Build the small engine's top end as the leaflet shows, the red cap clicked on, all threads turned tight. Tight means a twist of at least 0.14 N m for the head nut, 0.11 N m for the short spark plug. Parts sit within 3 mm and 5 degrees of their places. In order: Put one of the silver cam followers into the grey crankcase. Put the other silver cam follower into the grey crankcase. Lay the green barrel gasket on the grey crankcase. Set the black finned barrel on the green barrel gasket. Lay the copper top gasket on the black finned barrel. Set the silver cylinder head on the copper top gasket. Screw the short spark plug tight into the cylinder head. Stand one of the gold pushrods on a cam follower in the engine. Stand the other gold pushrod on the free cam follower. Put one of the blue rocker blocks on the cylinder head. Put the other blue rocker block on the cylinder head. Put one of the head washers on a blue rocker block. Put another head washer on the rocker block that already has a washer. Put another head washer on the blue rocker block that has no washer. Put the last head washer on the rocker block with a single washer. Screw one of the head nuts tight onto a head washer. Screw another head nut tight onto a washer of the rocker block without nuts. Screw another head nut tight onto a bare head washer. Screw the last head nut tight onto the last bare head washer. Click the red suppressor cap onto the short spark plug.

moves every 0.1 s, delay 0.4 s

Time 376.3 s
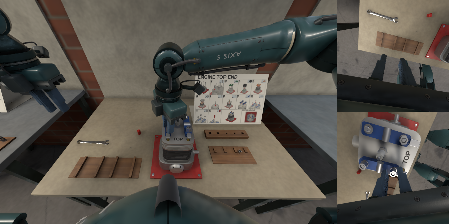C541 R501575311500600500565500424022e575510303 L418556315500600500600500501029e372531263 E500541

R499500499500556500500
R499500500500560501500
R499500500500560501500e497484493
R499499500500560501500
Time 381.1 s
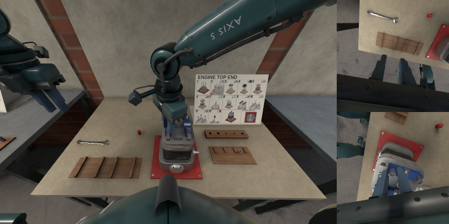C541 R501575311500600500435500576017e562484287 L418556315500600500600500501029e372531263 E500541

R499500501500513501500
hold
hold
R499500501500502500510
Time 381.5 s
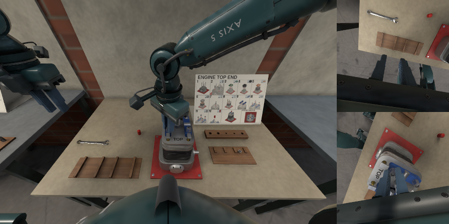C541 R501575311501600500438500579013e561483285 L418556315500600500600500501029e372531263 E500541

hold
R499499500501501500507
R500495499
R501489499500499500500
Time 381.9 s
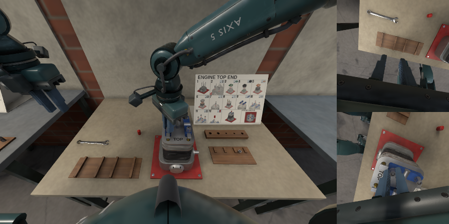C541 R501575311500600500444500583013e560482285 L418556315500600500600500501029e372531263 E500541

R504476501500491500500
R509466501500483500500
R522468502500477500500
R535478503500474500500
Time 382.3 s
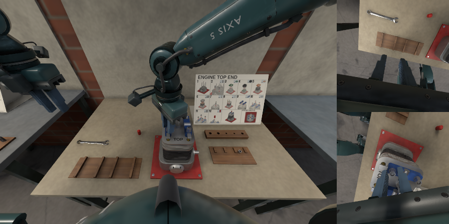C541 R501573311500600500444500583022e561481284 L418556315500600500600500501029e372531263 E500541

R546493504500471499500
R551505505500468499500
R552514505500467499500
R551519505500468499500
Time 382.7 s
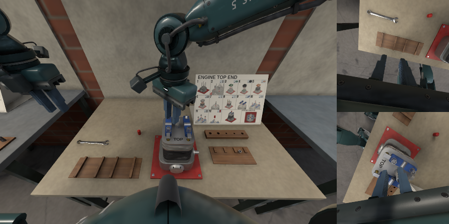C541 R507561312500600501425500566022e574482282 L418556315500600500600500501029e372531263 E500541

R550522505500468499500
R550523505500468499500e541527489
R550523504500467499500e541533487
R550523504500467499500e541540486
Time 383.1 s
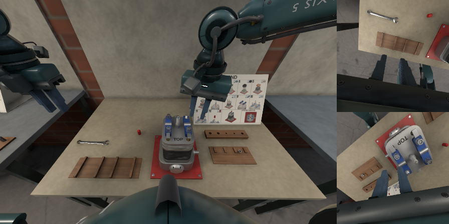C541 R528564313500600501403500525022e596491280 L418556315500600500600500501029e372531263 E500541

R549524505500468499500e538544484
R549525505500468499500e533540480
R547528504500467499500e526535479
R544531504500467499500e522534480
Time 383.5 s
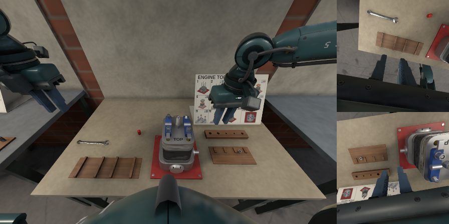C541 R550574315500600500403500477022e614506275 L418556315500600500600500501029e372531263 E500541

R540536504500469499500e517534483
R536540503500473499500
R531544502500483499500
R525547502
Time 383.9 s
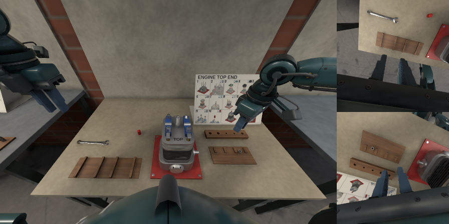C541 R572587318499600500428500430022e626522266 L418556315500600500600500501029e372531263 E500541

R518550502
R512549501e501520503
R506540501
R502529500
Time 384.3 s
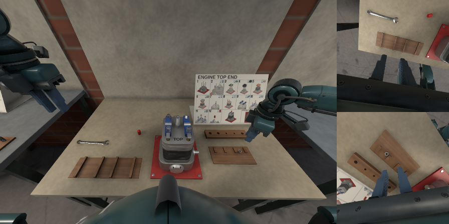C541 R584603319500600500449500414022e630532261 L418556315500600500600500501029e372531263 E500541

R500515501
hold
hold
hold
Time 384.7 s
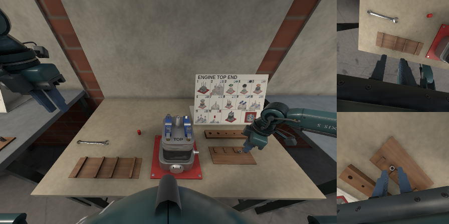C541 R588623319500600500449500414022e630538264 L418556315500600500600500501029e372531263 E500541

R497505502500498500500
R495511505
R496514504500498500500
R498511502
R500507500
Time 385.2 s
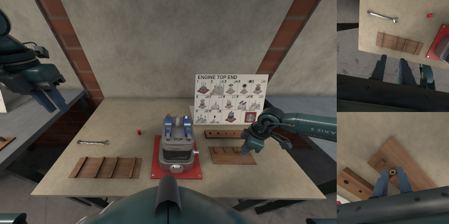C541 R588624320500600500449500414022e629539265 L418556315500600500600500501029e372531263 E500541

R500502500
hold
R500499500500500500478
hold
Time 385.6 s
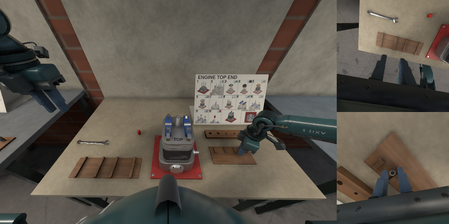C541 R587629321500600500451500413022e628540268 L418556315500600500600500501029e372531263 E500541

R500500500
hold
hold
hold
